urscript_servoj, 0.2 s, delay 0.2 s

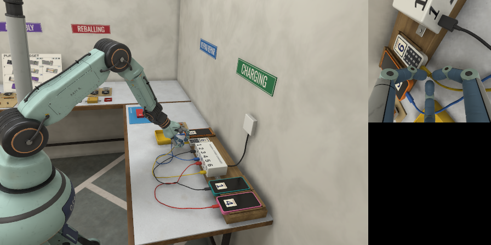R joints -35 48 98 75 -26 131, 567 302 46, 64 0 -77, -77 0 -64, 13, tips 0 -14 132, 12 7 132, -12 7 132. Torso joints 285. Base. Camera 298 -700 708, 22 86 -46, 97 -23 5
servoj([-0.6056, 0.8300, 1.7041, 1.3158, -0.4489, 2.2907])
rq_move(233)
set_thumb([0.000, -0.014, 0.132])
set_index([0.012, 0.007, 0.132])
set_middle([-0.012, 0.007, 0.132])
set_torso([0.285])
set_base([0.000, 0.000, 0.0000])

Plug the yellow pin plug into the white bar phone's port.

servoj([-0.6350, 0.7421, 1.7913, 1.3458, -0.4699, 2.2809])
rq_move(225)
set_thumb([0.000, -0.018, 0.132])
set_index([0.016, 0.009, 0.133])
set_middle([-0.015, 0.009, 0.132])
set_base([0.000, 0.000, 0.0002])
